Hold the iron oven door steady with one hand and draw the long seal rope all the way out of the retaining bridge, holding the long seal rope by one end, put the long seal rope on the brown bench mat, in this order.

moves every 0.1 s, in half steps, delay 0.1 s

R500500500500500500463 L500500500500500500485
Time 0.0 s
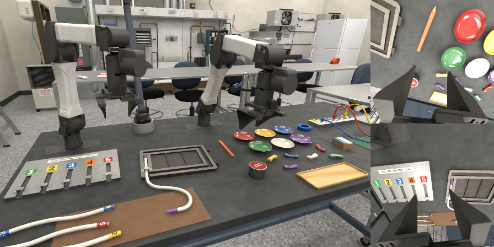C520 R444562432499600501591500541075 L559575439499600501591501541075

R505502493499496498500 L496500501500504500500
R512506483497490497500 L488502502498512501500
R525510467495480497500 L478504505497520503500
R536516450492472494500 L468504505494530502500
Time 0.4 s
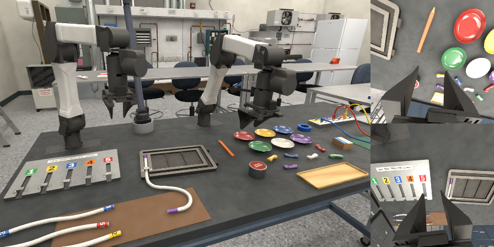C520 R445563430500600500589500545038 L558576439498600501593502536060

R543520439489468493500 L460502504491536502500
R542520435488466492500 L455502505491540502500
R545520432488464492500 L453502505493540504500
R545520432488462492500 L453504505493540504500
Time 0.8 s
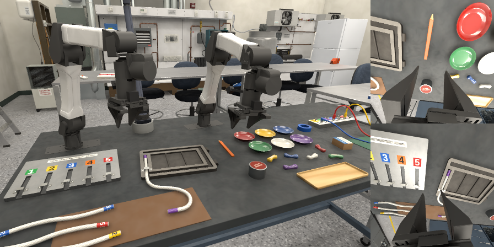C520 R454567417507600493575499566038 L548577441496600497600505509060

R547522434488464492500 L454506507493540504500
R547524434488464492500 L452506508493540504500
R548524432488464492500 L454504507493540504500
R548522432488464492500 L457504507493540504500
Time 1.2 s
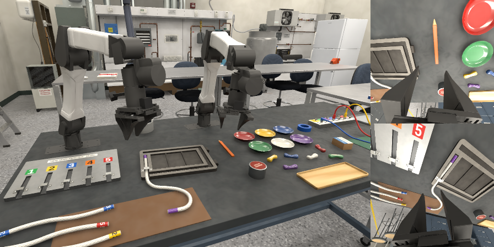C520 R463572404515598488556501583038 L539578442492600495598507481060

R548522432490462490500 L457504507493542504500
R547524434490462490500 L454506507493540504500
R546524437490464490500 L452506508493540504500
R549524437490464490500 L452506508493540504500
